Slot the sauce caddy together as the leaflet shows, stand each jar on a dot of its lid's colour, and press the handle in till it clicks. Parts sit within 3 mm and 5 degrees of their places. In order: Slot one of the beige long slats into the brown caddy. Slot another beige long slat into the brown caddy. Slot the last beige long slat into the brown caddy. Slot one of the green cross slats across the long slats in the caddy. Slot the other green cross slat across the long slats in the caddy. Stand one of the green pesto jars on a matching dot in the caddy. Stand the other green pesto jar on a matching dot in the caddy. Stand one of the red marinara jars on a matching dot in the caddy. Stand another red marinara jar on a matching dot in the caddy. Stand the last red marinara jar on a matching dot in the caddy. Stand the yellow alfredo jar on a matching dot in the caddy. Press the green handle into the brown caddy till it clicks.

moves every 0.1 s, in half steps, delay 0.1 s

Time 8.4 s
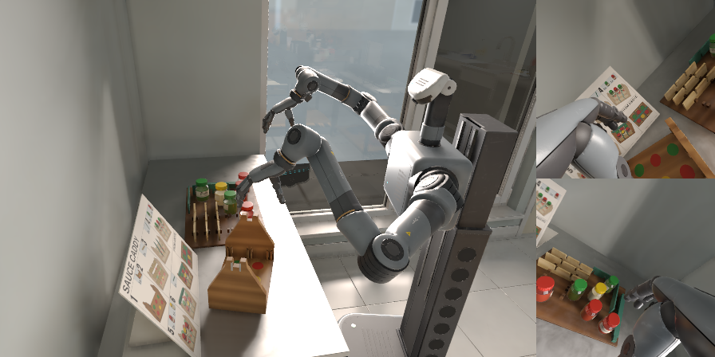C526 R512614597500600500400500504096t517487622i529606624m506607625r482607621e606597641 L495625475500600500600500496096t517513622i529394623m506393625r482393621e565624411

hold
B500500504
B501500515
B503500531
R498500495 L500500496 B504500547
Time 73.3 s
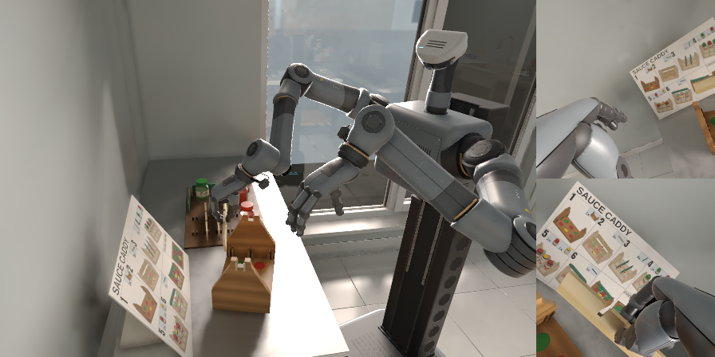C526 R470638469499600505401500483001t517539624i524557625m506556625r487542557e522555552 L526597410500600500590500544096t517513622i529394623m506393625r482393621e618597387

hold
R500500500500500500500
hold
hold
R502502501500498504500
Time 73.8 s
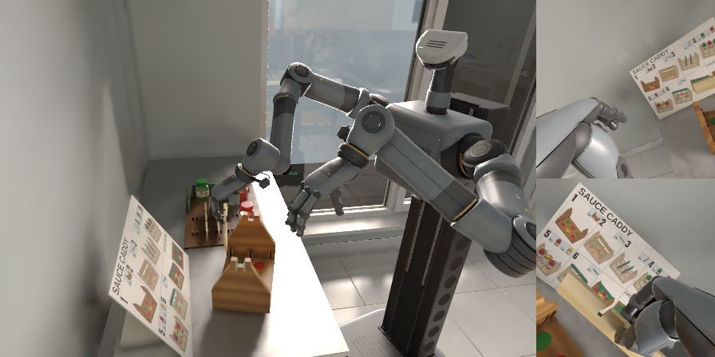C526 R470638469499600505401500483001t517539624i524557625m506556625r487542557e522554552 L526597410500600500590500544096t517513622i529394623m506393625r482393621e618597387

R503506499501496509500
R504516500500496511500
R504530500498496510500
R502554501500498506500e493524491
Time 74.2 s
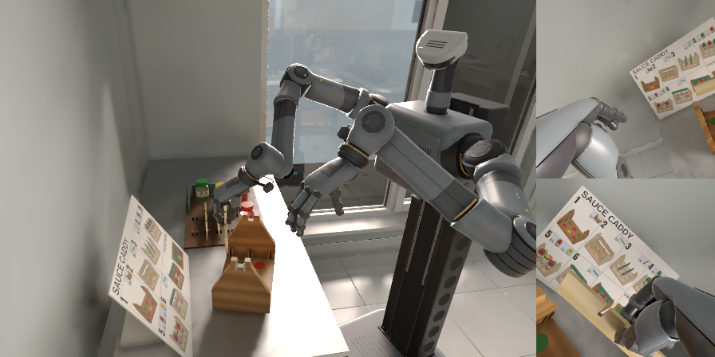C526 R471641469493600505402494480001t517539624i524557625m506556625r487542557e522555553 L526597410500600500590500544096t517513622i529394623m506393625r482393621e618597387

R502572501e490534481
R500582500e489542480
R498582499e490546483
R497576501499504502500e492546477
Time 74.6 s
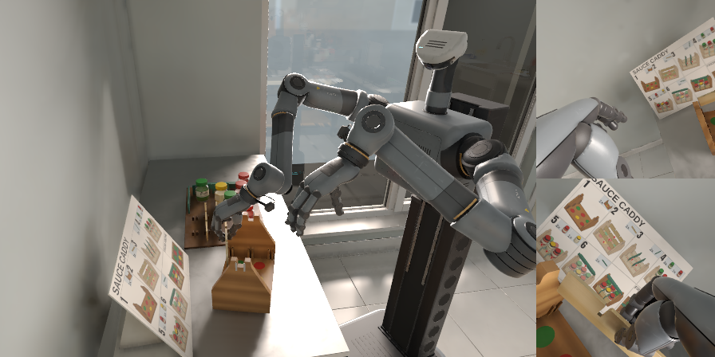C526 R471656469491599506402493480001t517539624i524557625m506556625r487542557e520562549 L526597410500600500590500544096t517513622i529394623m506393625r482393621e617597387

R497564501497510501500
R497546501498514499500
R496528499500516500500
R496516500500516500500
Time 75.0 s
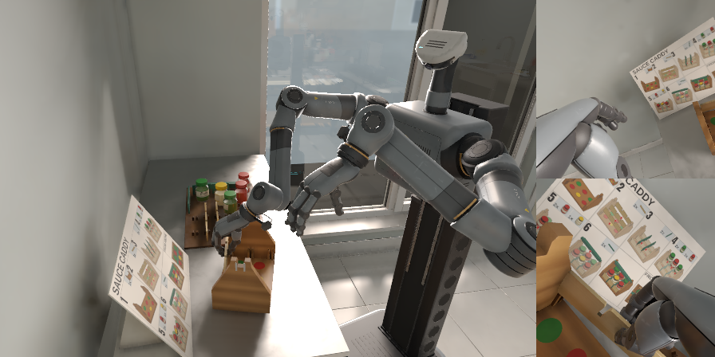C526 R470669470492600505401493488001t517539624i524557625m506556625r487542557e518571545 L526597410500600500590500544096t517513622i529394623m506393625r482393621e618597387

R498512499500514500500
R497510501499514502500
R496510499499512502500t502515494i499491496r500501500
hold
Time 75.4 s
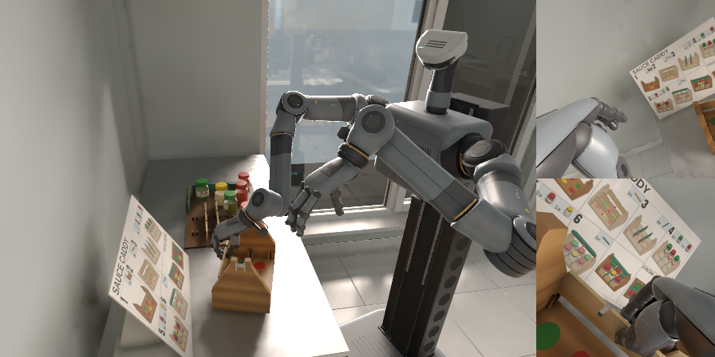C526 R469672470492599506400492499001t517539624i524557625m506556625r487542557e519575541 L526597410500600500590500544096t517513622i529394623m506393625r482393621e618597387

R500502500500502500500
hold
hold
R500502500503500499500
